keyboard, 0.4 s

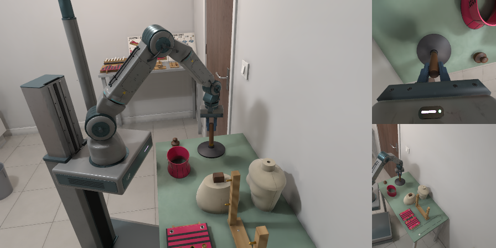R 101 634 1054, 0 100 0, -100 0 7, 23. Base. Camera 1569, -2 50 87, 100 5 0

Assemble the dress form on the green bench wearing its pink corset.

> a1 e48 x23
